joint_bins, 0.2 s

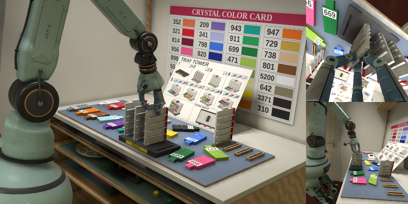R joints 9 -1 127 6 31 -104, 394 -54 150, 26 -1 -96, -1 100 -1, 0, tips 0 -10 146, 5 5 145, -5 5 146. Torso joints 272. Base. Camera -467 -1009 527, 64 72 -26, 76 -65 5

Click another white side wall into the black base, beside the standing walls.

128 124 127 128 132 128 65 128 128 128 128 128 128 128 128 128 128 128 128 128
